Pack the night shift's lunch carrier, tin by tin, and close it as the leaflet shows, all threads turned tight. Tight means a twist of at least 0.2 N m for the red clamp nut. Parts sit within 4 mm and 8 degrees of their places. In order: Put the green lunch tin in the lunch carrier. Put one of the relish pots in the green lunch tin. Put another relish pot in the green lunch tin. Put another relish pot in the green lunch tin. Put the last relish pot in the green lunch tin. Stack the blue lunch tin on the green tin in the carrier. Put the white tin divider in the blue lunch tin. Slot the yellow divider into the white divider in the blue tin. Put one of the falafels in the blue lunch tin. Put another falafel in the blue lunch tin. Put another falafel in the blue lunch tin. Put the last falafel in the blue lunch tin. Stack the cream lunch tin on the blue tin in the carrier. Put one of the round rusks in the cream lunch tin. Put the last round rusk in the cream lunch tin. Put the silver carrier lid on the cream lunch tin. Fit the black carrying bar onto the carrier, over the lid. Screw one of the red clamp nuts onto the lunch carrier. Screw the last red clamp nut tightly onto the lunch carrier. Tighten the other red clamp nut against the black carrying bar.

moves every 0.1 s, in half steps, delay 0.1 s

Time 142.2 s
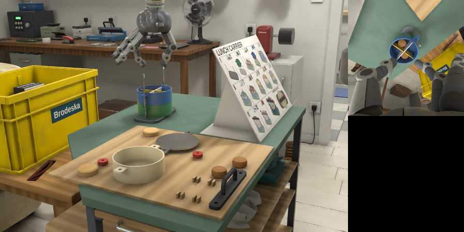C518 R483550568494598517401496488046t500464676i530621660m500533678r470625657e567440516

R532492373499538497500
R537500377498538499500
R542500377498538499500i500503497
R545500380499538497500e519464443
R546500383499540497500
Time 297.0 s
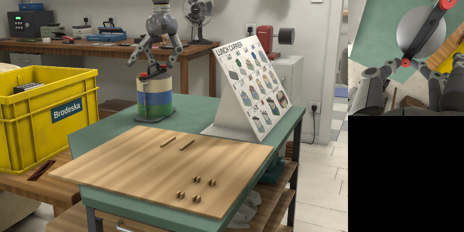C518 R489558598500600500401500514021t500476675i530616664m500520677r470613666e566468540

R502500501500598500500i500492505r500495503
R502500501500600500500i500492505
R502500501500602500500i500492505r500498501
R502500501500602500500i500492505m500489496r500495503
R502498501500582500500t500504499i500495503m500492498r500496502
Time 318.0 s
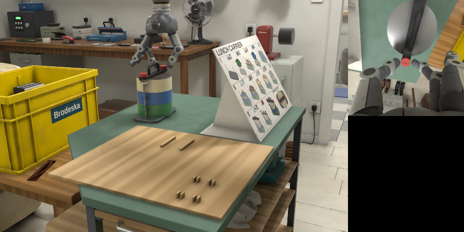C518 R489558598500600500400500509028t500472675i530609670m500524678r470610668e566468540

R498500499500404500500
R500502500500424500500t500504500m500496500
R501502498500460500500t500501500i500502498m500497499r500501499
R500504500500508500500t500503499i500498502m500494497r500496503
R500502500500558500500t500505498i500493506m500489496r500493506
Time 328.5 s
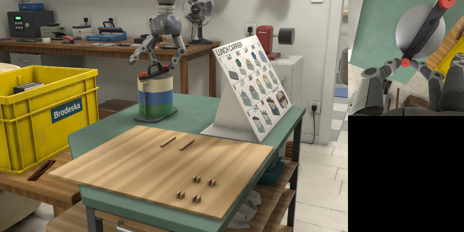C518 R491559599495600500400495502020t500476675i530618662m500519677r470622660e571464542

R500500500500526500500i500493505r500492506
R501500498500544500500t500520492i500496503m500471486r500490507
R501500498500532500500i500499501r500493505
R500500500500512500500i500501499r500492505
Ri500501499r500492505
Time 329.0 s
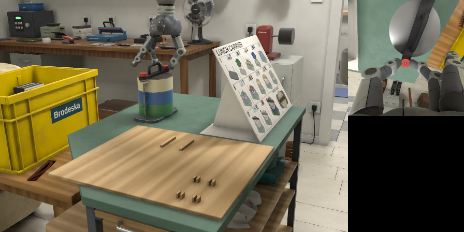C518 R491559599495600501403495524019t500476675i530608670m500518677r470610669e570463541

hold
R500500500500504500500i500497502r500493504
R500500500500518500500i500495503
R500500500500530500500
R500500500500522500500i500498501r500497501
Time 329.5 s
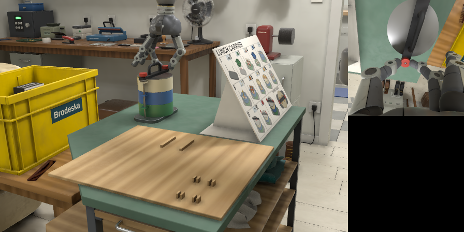C518 R491559599496600501407495535019t500476675i530604672m500518677r470600674e570463540

Ri500498501
Ri500498501r500497501
R500500500500502500500r500496501
R500500500500504500500i500498501
R500500500500514500500
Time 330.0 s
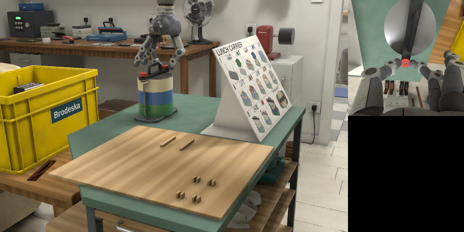C518 R491559599496600501408496539019t500476675i530602673m500518677r470595676e570463540

R500500500500524500500
R500500500500518500500i500498501
R500500500500508500500
hold
hold
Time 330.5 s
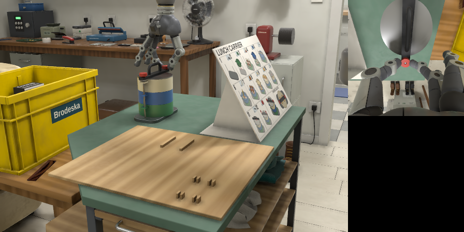C518 R491559599496600502413496549019t500476675i530600674m500518677r470594676e569462540

R500500500500514500500
R501500498500524500500
hold
R502500501500506500500
hold
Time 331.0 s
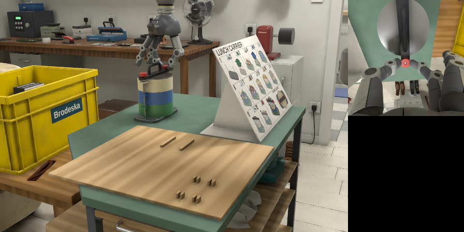C518 R491559599496600502418496557019t500476675i530600675m500518677r470594676e569462539

hold
Rt500510496i500499500m500485494
R502496501t500499500i500501500m500499500
R500492500t500498500i500501500m500501500
R499484497t500497500m500502500
R493464489502496501500t500497500i500499500m500502500
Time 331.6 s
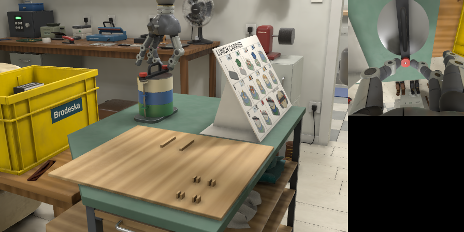C518 R491558599496600502418496558023t500474675i530601674m500521677r470594676e569461539

R486448475500488500500i500501499m500503500r500502499
R475442452500478500500i500511493m500505500r500514493
R463446433500466500500t500499501i500519488m500505501r500517491
R450462415500458500500t500499501i500519487r500521488
R447484408501454498500t500499501r500515490e482490474
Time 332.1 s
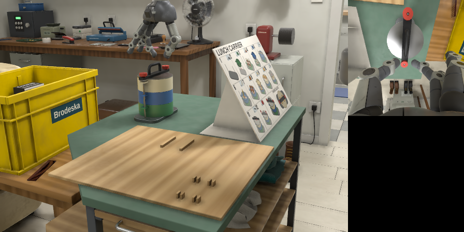C518 R484544587495600502408495539031t500472675i530613667m500526678r470608669e568453532

R449508413501456498500t500499500i500508493r500513490
R456522428500462500500m500501500
R470540448498474499500r500505495
R482548468498484499500i500505496r500503498
R491538484
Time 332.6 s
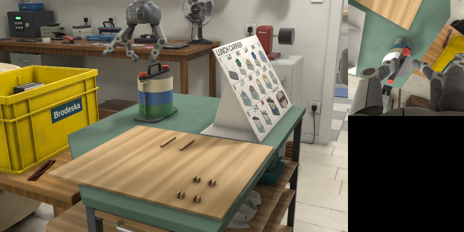C518 R473550567496600500400496507033t500471676i530621661m500527678r470623658e562455528

R498518495499498502500i500504496
R502508501i500501499
R501504503
hold
hold
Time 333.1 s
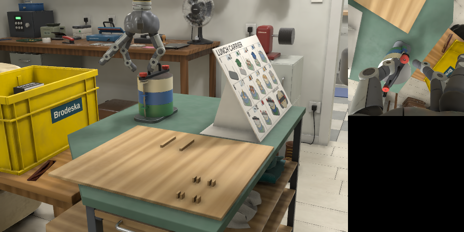C518 R472554566495600500400495504033t500471676i530625657m500527678r470625657e562456528

hold
R502506501500488494500m500499500
R502514501502476490500t500501500
R500516500500474494500
R501510498501474498500
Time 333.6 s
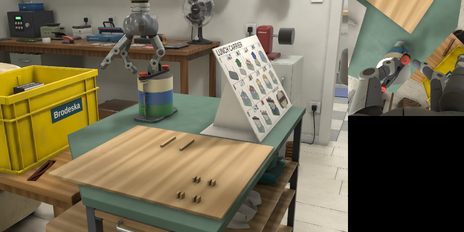C518 R472557566500600500400500490032t500471676i530625657m500527678r470625657e560460528

R503506499500472500500
R500504500500472500500t500504500m500496500
R500502500500472500500m500495500
R500500500500474500500t500504500m500495500
R500502500500486500500t500504500m500495500
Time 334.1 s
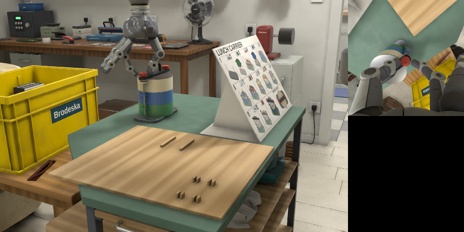C518 R473558566500600500407500464025t500474676i530625657m500522678r470625657e560461529

R500504500500504500500t500504500
R500502500500542500500t500501500m500498499
R500502500500582500500t500503499i500496503m500494498r500497502
R498502499500600500500t500506498i500493506m500489496r500493506
R500500500500602500500i500493506r500493506
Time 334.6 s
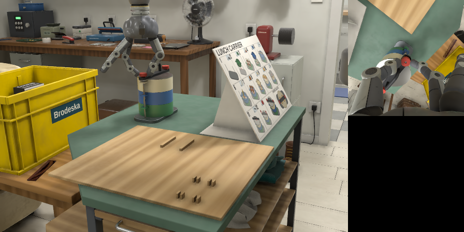C518 R473558566500600500401500514021t500475676i530621660m500520678r470622659e559460527

R500500500500602500500t500508497i500492506m500489496r500492506
R500500500500600500500i500492506m500489496r500492506e495496490
R500500500500600500500i500492506r500492506
R500500500500602500500i500492505r500492505
R500500500502596501500t500506498i500494504m500490497r500494504
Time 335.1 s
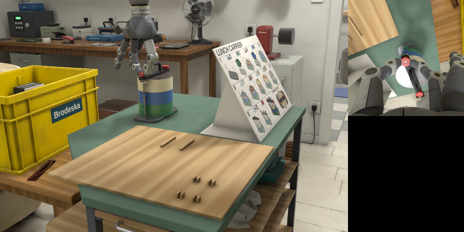C518 R473558566501600500456501590020t500476675i530610668m500520678r470610668e556459523

R500498500502532501500t500503499i500500499m500496499r500500499
R498496499500450500500t500499500i500505497m500501500r500505497
R497496501500406500500t500498500m500502500
R500498500500398500500t500496500m500503500r500504498
R500500500500398500500t500496500m500504500
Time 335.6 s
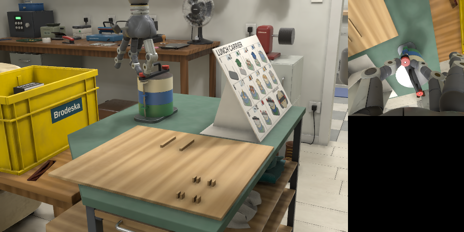C518 R472557566500600500426500567024t500474676i530613667m500522678r470613666e557459524

R502502501500398500500e509506521
R500500500500400500500t500503500i500512490m500496500r500511491
R500500500500400500500
R499500497500398500500
R500502500500426500500t500499500m500499500
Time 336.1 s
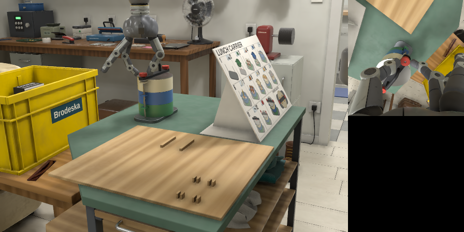C518 R472558566500600500403500476023t500474676i530623658m500521678r470623658e560460529

R500502500500468500500t500502499i500500501m500496498r500500499
R500502500500520500500t500505498i500494505m500491496r500496503
R502502501501570498500t500507498i500493506m500489496r500492506
R502500501500596500500i500490508r500492506e492498493
R500500500500602500500i500493505r500492506
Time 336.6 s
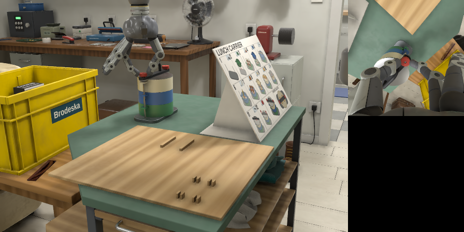C518 R472558566500600500400500506020t500475675i530614666m500519677r470617663e559460528

R502500501500602500500i500495503r500492505
R500500500500602500500i500498501r500492505
R500500500499602502500i500501499r500492505
R502502501499602502500r500492505
R502502501500602500500r500492504
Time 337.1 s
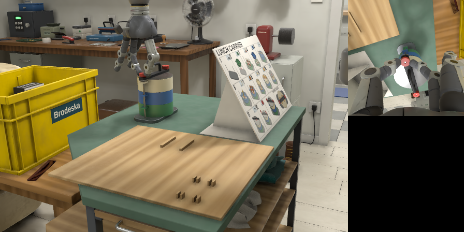C518 R473558566500600500449500586021t500475675i530603673m500519677r470606670e557459524

R502502501500582500500r500492504
R501502498500540500500t500506498i500505497r500493504
R503502499500510500500
R500502500m500490497r500496503
hold
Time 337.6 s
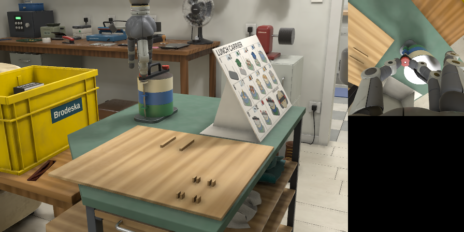C518 R473558566500600500485500599019t500476675i530607671m500518677r470597675e556458522

hold
R501500496504462501500t500503499m500495498r500499500
R501500496509424503500t500501500i500499500m500499500r500501499e520478510
R503500497507410503500t500498500m500501500
R501502498502410501500t500497500m500502500
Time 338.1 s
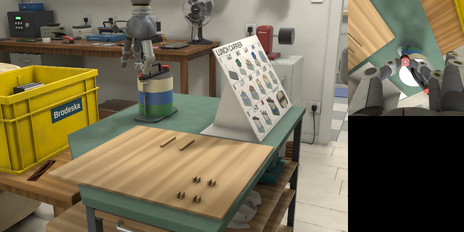C518 R473558566497600504443495582022t500475675i530606671m500520678r470596676e559455523

R498506499500410500500t500496500i500499501m500502499
R501506498500412500500i500497502
R502502501500412500500i500498502
R500502500500418500500t500503501i500518486m500502501r500528482
R498502499500448500500t500503501
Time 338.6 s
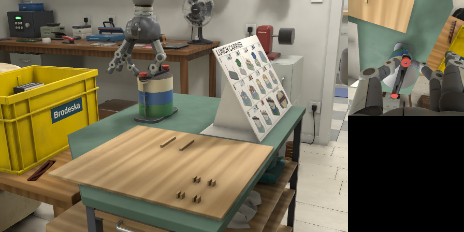C518 R473559566495600501401495512027t500472675i530608670m500523677r470602673e562457529

Rt500504499i500515489m500493498r500521486
Rt500511496i500501499m500480493r500501499
Rt500519492i500494505m500470487r500494505
Rt500519492i500491507m500471487r500492507
R502500501500504500500t500520492i500493505m500471487r500492506
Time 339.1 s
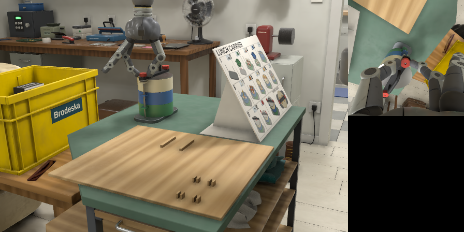C518 R473559565495600500400495504020t500475675i530614666m500519676r470617664e562457529

R502500501500526500500i500495503r500492506
R501500503500544500500i500498501
R501500503500532500500i500501499r500498501
R502500501500512500500
hold
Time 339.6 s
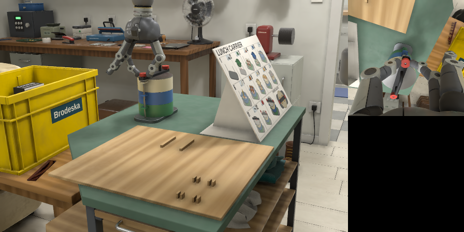C518 R473559565495600501404495526020t500476675i530604673m500519677r470608670e561456528

Ri500504497r500497502
R501500503501502498500r500495503
R501500503501514498500
R501500503500522500500r500498501
R501500503500516500500r500499501
hold
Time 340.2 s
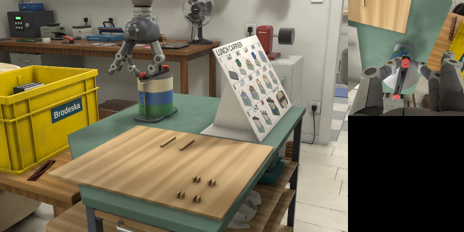C518 R473559566496600502407495536020t500476675i530602674m500519677r470603673e561456527

R502500501500502500500
Rr500504498
R502500501500504500500
R502500501500518500500
R502500501500530500500
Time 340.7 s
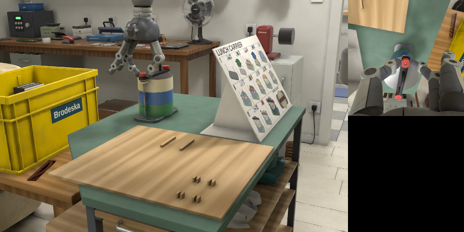C518 R473559566496600502408495540020t500476675i530601674m500519677r470605672e561456526

R502500501500522500500
hold
R502500501
hold
R502500501500504500500
R501500503500524500500
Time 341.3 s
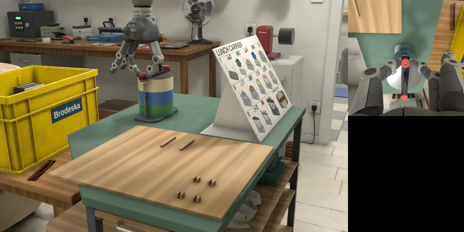C518 R473559566496600503414495551020t500476675i530601674m500519677r470606672e560456526

R503500503498540499500
R501500503498530499500
hold
R502500501
hold
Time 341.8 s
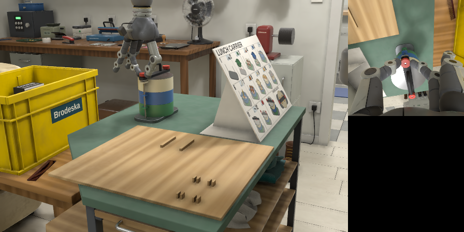C518 R473559566496600503426495567020t500476675i530601674m500519677r470606672e559456524

R502500501500504500500e502500505
R502500501500520500500e499500502
R503500503500534500500
R503500503501526498500
hold
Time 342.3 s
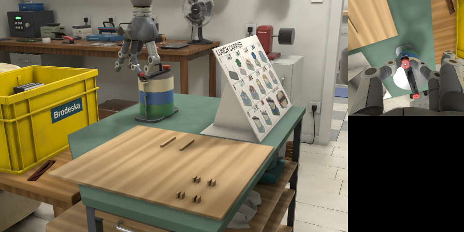C518 R473559566497600503438495578019t500476675i530601674m500518677r470606672e559456524

hold
hold
R505498504t500514495i500505497m500478490
R505496504500494500500t500505499i500502499m500492498r500501500
R505496504500468500500t500499500i500501500m500501500
R503496503500440500500t500498500i500499500m500502500
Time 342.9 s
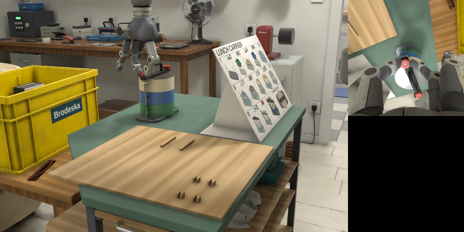C518 R473559566497600503435496576020t500476675i530603674m500519677r470606672e559456524

R501498503500426500500t500498499m500502499r500500501
R501500503500422500500i500498501
R500502500500422500500t500499499i500501500m500504500r500503498
R500502500500430500500t500498501i500521485m500499502r500518485
R498500499500458500500i500523483m500499502
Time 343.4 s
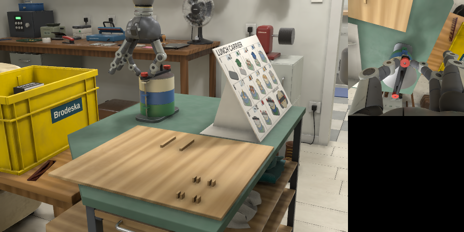C518 R474559567496600501402496517026t500472674i530602674m500522676r470605672e562457529

R500500500500486500500t500498501i500519485
Rm500496500
Rt500505499i500505495m500492497r500506495
Rt500503500i500504496m500497500r500506494
Rt500510500i500504496m500500499
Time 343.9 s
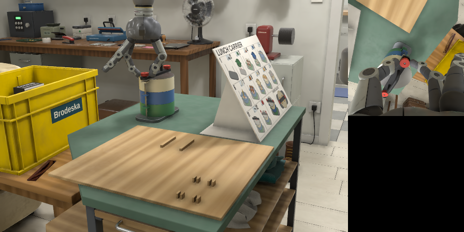C518 R473559567496600500400496504024t500472675i530620661m500519678r470620661e562457529

Rt500506498i500503497m500488495r500502498
Rt500514495i500499500m500475489r500499501
Rt500516493i500496504m500469485r500495504
R498498499500504500500t500513495i500494505m500475489r500493505
R500500500500524500500t500515494i500495504m500473488r500492506
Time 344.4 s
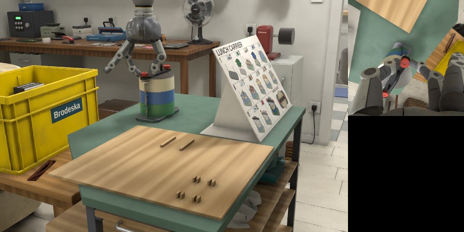C518 R473559566496600500400496505020t500474675i530615665m500517677r470617664e562457529

R500500500499542502500t500518493i500494504m500471486r500492505
R501500498499532502500t500519492m500470485r500492505
R502500501500512500500
Rr500494504
Rt500518493r500494503
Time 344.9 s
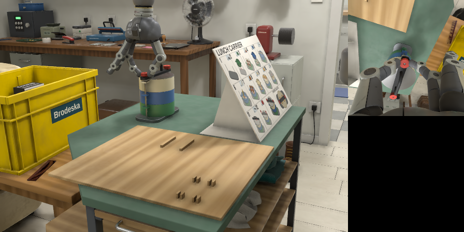C518 R473559567495600501404495527018t500474675i530604673m500516677r470606671e561456528

R500500500500504500500
R504500501500520500500
R506500502500534500500i500504497r500497501e503496499
R504500501500526500500r500496502
R504500501500512500500
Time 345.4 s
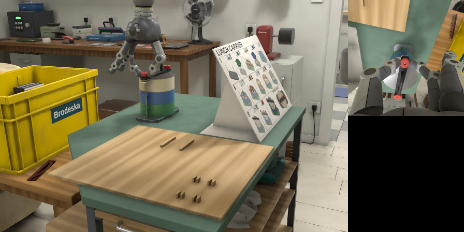C518 R474559567495600502409495541018t500475675i530603673m500516677r470599675e562456528

Rr500496501
hold
R502500501500502500500
R502500501500514500500
R504500501500524500500
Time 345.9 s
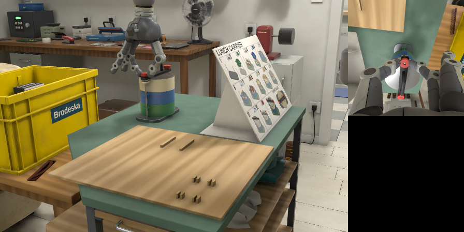C518 R474559567495600502412495547018t500475675i530602674m500516677r470594676e561456527

R504500501500518500500
hold
hold
R504500501501512498500
R504500501501522498500
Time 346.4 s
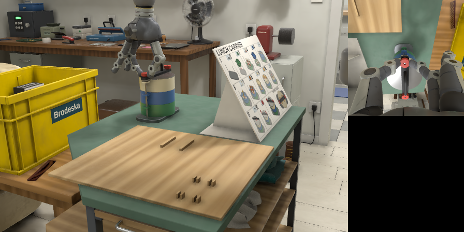C518 R474559567496600503417495556018t500475675i530602674m500516677r470594676e561455526

R504500501500518500500
hold
hold
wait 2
R502500501500512500500
R504500500500522500500
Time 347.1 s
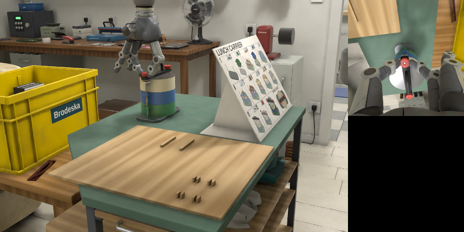C518 R474559567496600503422495563018t500474675i530602674m500516677r470594676e561455526

R503500499500518500500
hold
R502500501
hold
R502500501500504500500
R503500499500514500500
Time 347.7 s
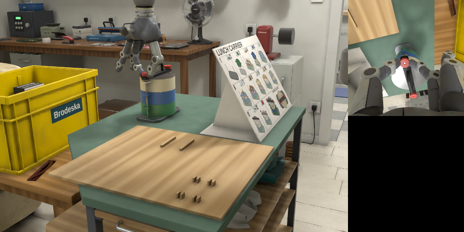C518 R475559567496600504429495570019t500474675i530602674m500516677r470594676e560455525

R503500499500522500500
R503500499500516500500
hold
hold
R503500499498514499500
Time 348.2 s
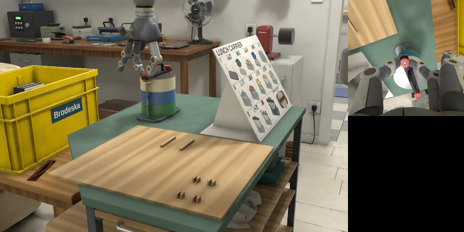C518 R475559567497600504436495577019t500475675i530602674m500516677r470594676e560454524

R503500499498524499500
R503500499500518500500
hold
hold
hold
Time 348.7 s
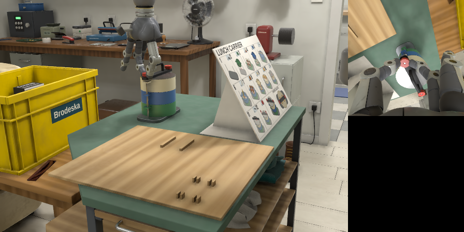C518 R475559567497600504445495583018t500475675i530602674m500516677r470594676e560454524

hold
hold
R503496499t500510496i500504498m500483493
R503494497500494500500t500501500i500501500m500498500
R503496499500468500500t500499500m500501500
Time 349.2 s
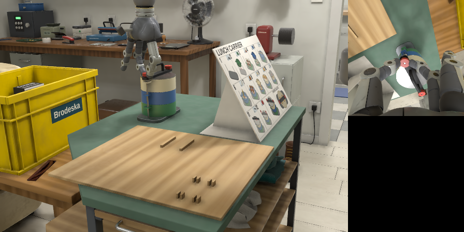C518 R475559567497600504443495582020t500474675i530603673m500517678r470594676e560454523

R503496499500438500500t500497500m500502500
R500498500500424500500t500497500m500502499
R500500500500428500500t500502500i500518488m500494498r500530481
R501502498500456500500t500511497i500521485m500481493r500525486
Rt500519494i500514490m500470487r500513493
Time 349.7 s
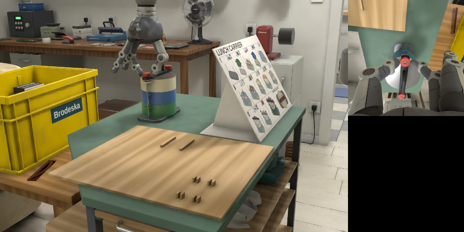C518 R475559567495600502408495539022t500473675i530613667m500519677r470614665e563454527

Rt500520492i500501499m500467484r500493505
R501500498500506500500i500494505m500468485r500492506
R501500498500528500500t500519493i500492506r500492505
R501502498500546500500i500492505r500492505e495502496
R499502497498534499500r500492505
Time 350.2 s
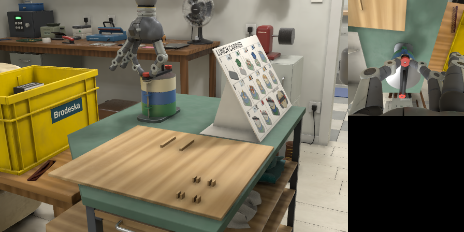C518 R476559567496600503415495553020t500475675i530610669m500518677r470606670e562454527

Ri500496502r500492504
R498500495500504500500i500494503r500494503
Ri500493504m500470485
Ri500493504r500496502
Rt500514495i500496502m500477490r500497501
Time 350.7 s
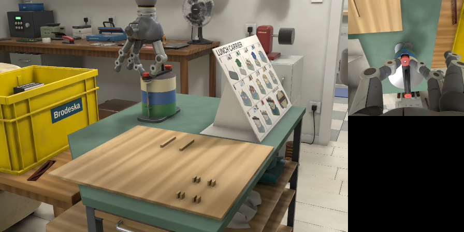C518 R476559567496600503418495558019t500475675i530601674m500517677r470598675e562454527

Rt500505498i500502499m500492497r500499500
R498498495500496500500t500499500i500504497m500501500r500502499
R498498495500470500500t500498500m500502500
R498498495498442499500t500497500m500502500
R500500496498428499500
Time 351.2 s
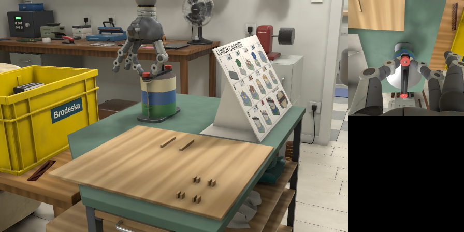C518 R476559567496600502407496537025t500473675i530603672m500521678r470598675e563455528

R500502500500430500500t500501500i500521485m500495498r500526483
R500500500500458500500t500510498i500516490m500483494r500521487
R500500500500486500500t500518495i500506497m500472488r500509494
Rt500520493i500493505m500470485r500498502
R502500501500506500500t500519493i500492506m500470486r500495504
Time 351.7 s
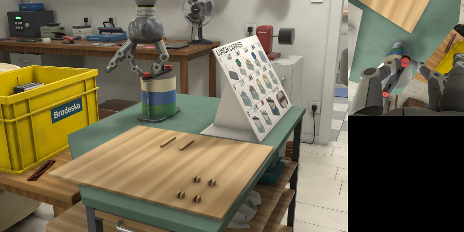C518 R475559566496600500400496504019t500475675i530615665m500517677r470612668e564456530

R502500501500526500500i500492505r500498501
R502500501500544500500i500492505r500498501
R502500501500532500500i500492505
R500500500500512500500i500492505r500495503
Ri500492504m500469485r500494504
